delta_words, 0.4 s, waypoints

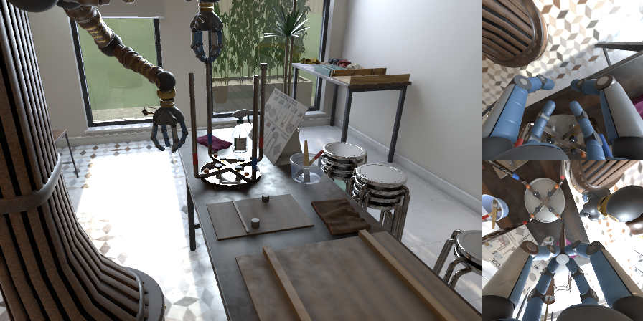R -138 209 1532, 0 100 -1, -57 1 82, 21, tips 0 -20 177, 20 -1 177, 1 21 177, -20 0 178. L -305 576 1463, 0 100 0, -51 0 86, 51, tips 0 36 179, 36 0 178, 1 -36 179, -36 0 179. Base. Camera 685, 0 40 92, 100 -1 0

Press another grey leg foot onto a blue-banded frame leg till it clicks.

R left 1 down 3 tipaway 1 close 14t499516491i478501488m499477487r524500485 L up 1 close 1t500500500i500500500m500500500r500500500 B500500500
